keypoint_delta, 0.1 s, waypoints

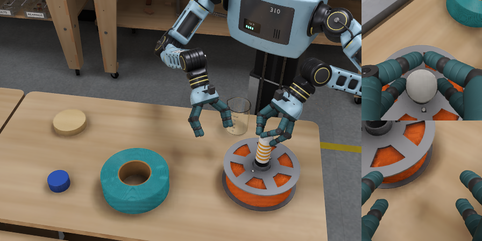R 95 958 997, 29 70 -65, -91 0 -41, 83, tips 19 -50 131, 19 49 131, -19 50 131, -19 -50 131. L 230 880 885, -60 69 -40, -56 0 83, 0, tips 19 9 128, 19 -7 127, -19 -25 132, -19 25 132. Base. Camera 1089, 0 68 73, 100 1 0

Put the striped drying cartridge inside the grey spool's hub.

R499500500496499499505499502t500500500i500500500m500500499r500500500 L500508500498500504502500497t500499499i500501499m500520493r500480493 B500500500
